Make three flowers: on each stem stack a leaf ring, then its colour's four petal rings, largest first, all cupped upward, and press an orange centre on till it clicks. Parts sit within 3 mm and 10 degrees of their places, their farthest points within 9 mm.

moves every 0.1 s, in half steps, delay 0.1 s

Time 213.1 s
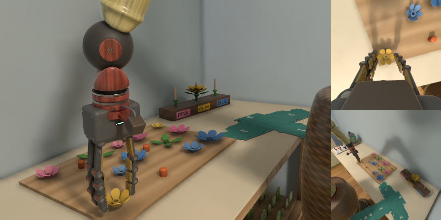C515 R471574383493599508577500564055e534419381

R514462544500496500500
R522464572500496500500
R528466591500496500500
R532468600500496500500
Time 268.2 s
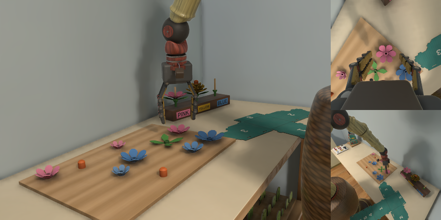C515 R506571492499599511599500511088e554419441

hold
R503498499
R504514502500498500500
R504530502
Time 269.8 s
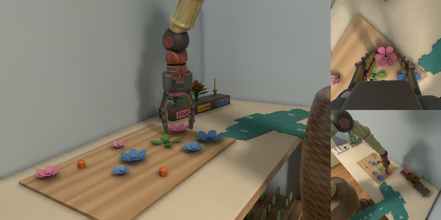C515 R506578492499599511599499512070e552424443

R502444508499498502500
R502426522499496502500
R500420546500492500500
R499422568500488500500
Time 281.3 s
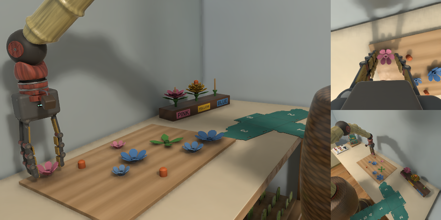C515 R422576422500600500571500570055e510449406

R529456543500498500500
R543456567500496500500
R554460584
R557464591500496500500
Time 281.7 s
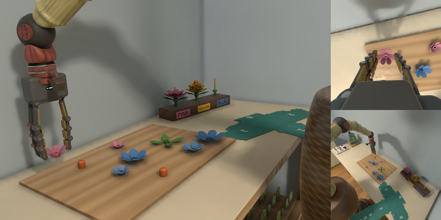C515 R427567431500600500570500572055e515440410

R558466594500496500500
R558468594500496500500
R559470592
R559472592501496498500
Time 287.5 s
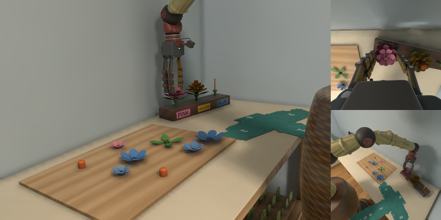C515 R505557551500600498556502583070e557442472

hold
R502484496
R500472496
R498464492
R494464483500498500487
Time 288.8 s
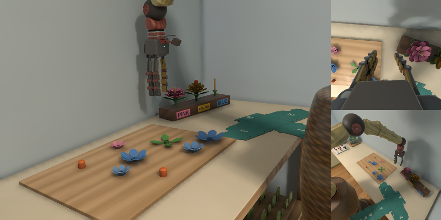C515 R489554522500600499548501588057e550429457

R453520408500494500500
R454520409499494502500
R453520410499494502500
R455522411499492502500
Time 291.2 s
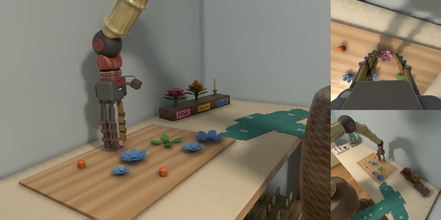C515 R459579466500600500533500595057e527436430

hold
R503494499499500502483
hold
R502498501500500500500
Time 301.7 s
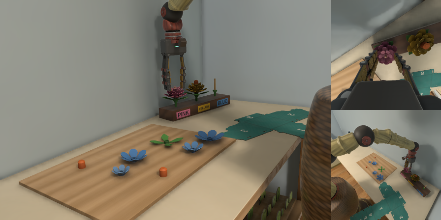C515 R506555551500600499590500544054e558440471

R500468496
R495462488
R488468475500498500476
R475478450500496500500
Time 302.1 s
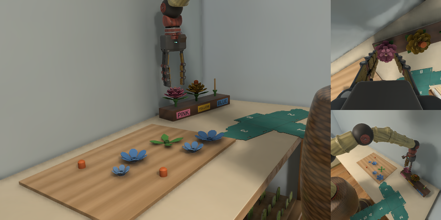C515 R505550551500600500590500544054e558437469

R461490426500496500500
R450500409501496498500
R446506399500494500500
R444512398500494500500
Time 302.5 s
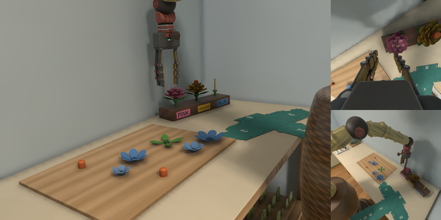C515 R498548537500600500588500547049e554430461

R446512399500494500500
R447514402
R449516401497496501500
R448516400499494502500
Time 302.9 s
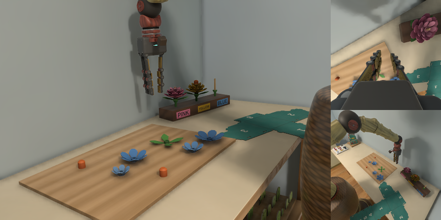C515 R485552515501600501586499550030e548426451

R448518400499494502500
R448518403499494502500
R447518405
R448520403498496499500
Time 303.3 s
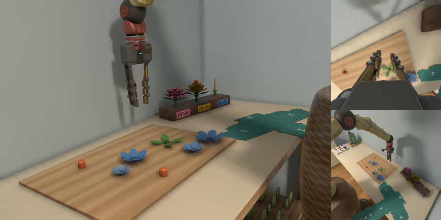C515 R473556494500600501584500554030e541425441

R448520403498494499500
R448518403499494502500
R450518404499494502500
R451518402
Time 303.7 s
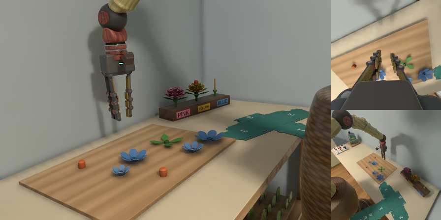C515 R461561473501600501582499557030e534427431

R448520403499496502500
R448520403499494502500
R449520406499494502500
R454518413499494502500
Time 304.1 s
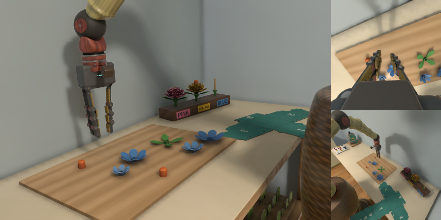C515 R450566452501600501580499560030e526430421

R461514426
R474510447499496502500
R485502469
R496500486
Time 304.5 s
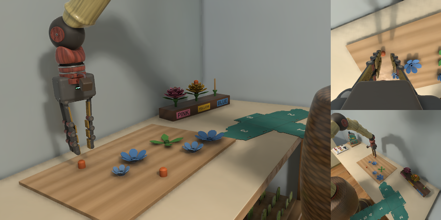C515 R440570436500600501578499563030e520435413

hold
hold
Re485508506
hold
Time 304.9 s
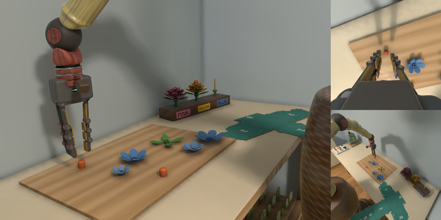C515 R440571434500600501577500563030e520435412

hold
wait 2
R504494502
R505494503
hold
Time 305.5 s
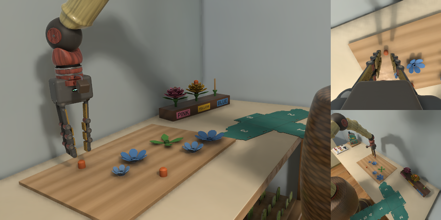C515 R440571434500600500577500563030e519435412

hold
hold
R502512501
R502528501
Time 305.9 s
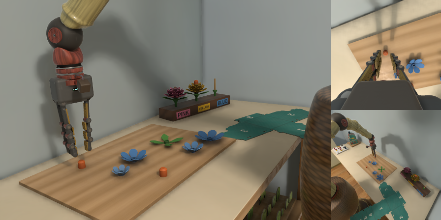C515 R440571434500600500578500563030e520434412

R504534500
R502526501500500500470
R502514501
R503506499
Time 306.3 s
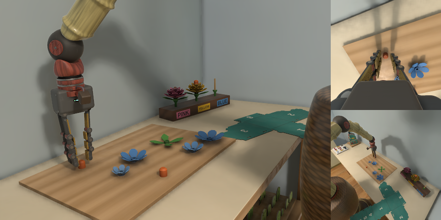C515 R440578435500600500577499563030e517439413

hold
hold
hold
hold
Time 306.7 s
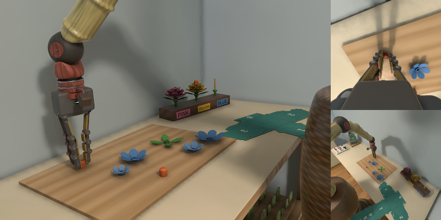C515 R440579434500600500577500563018e517440413

hold
R503492499
R503482499
R504470502
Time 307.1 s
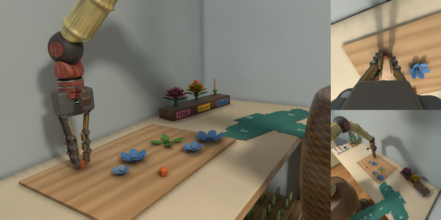C515 R440578434500600500577500563017e517440413

R508460507
R512456516
R523454538
R537456561498498499500
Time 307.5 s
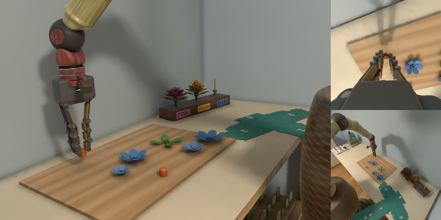C515 R441570437500600501577500563016e520435413

R546458582
R549462589
R553466591
R553466591
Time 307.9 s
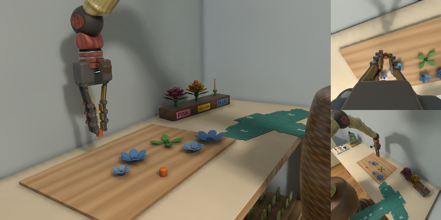C515 R451563454500600499577501564016e527428421

R552468592
R552470592
R554472593
R554472593502498501500
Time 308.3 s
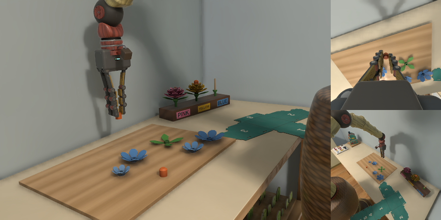C515 R461556475500600499577500564016e534424431

R554476593
R554476593
R554478593501500498500
R554478593
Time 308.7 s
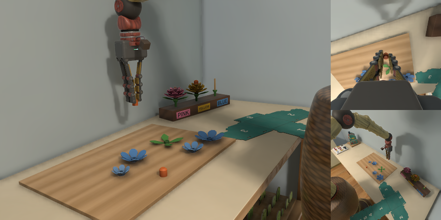C515 R472552495499600500576501565016e541423440

R554478593
R554478593
R554482593
R553484595500498500500
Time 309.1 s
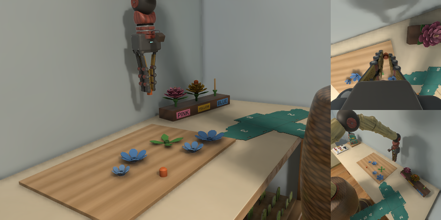C515 R484548515500600500576500565016e547424449

R553484595
R555488594
R555490592
R550492587
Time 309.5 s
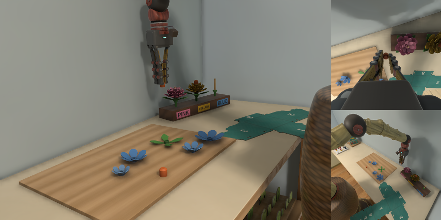C515 R495546536500600499576501565016e553429460

R543494576
R535496560
R524496539503498499500
R515496522
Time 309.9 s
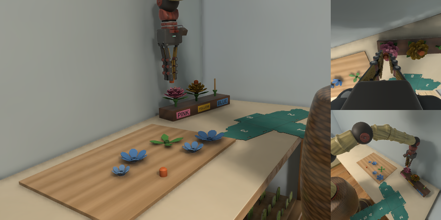C515 R503545552500600499576501565016e557437469

R505496507
hold
hold
hold
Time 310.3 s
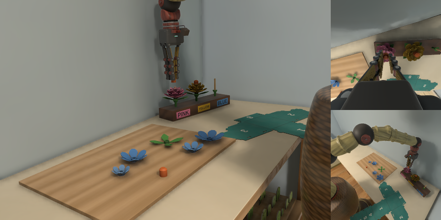C515 R504545554500600500575500566016e558438471

hold
hold
R500496496
R498496495
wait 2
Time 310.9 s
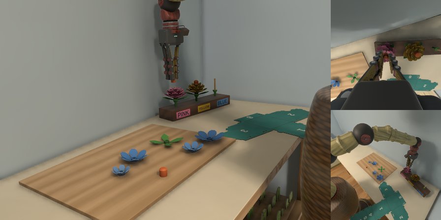C515 R504545554500600500575500566016e558438470

R502496496
hold
R503498495
R506502489
R508508489
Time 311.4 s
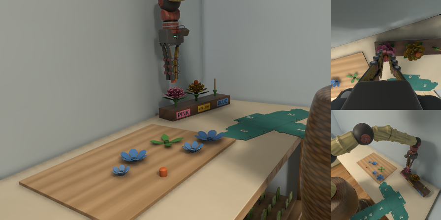C515 R504546553500600500575500566016e558438470

R508510489
R508512490
R503508495
R501506498
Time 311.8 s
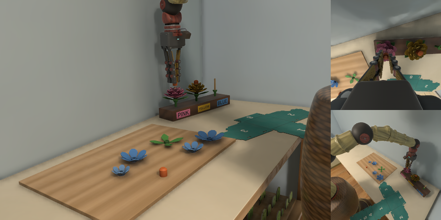C515 R506549551500600500575500566016e558437470

R501504498
R502506496
R502506496
R502508496
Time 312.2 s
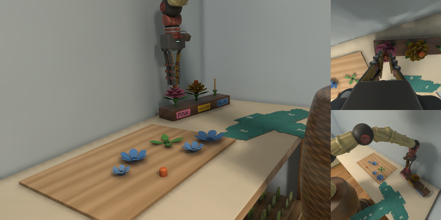C515 R506551552500600500575500566016e558438470

R499508497
R499510497
R502516496
R502524496
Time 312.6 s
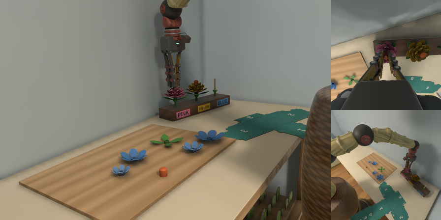C515 R505552552500600500575500566016e557439470

R502530496
R502534496500500500500
hold
hold
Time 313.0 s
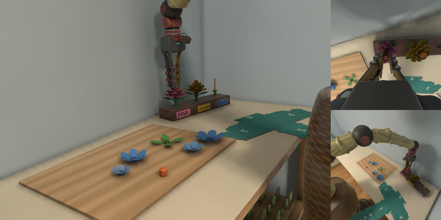C515 R505552551500600501575499566016e557440471

R502522496
R502512496
R501502498
R501494498
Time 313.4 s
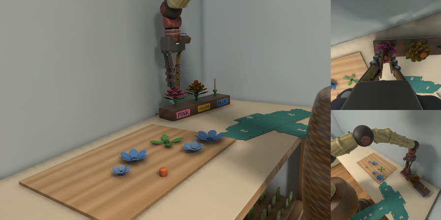C515 R505552551501600500575499566016e557440471

R501492498
hold
hold
R501492498502500501511
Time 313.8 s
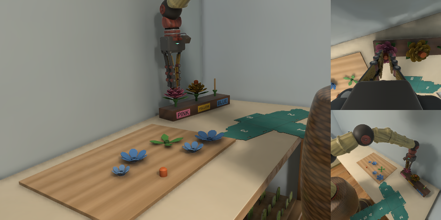C515 R505552551501600500575499566016e557439470

R501492498
hold
hold
hold
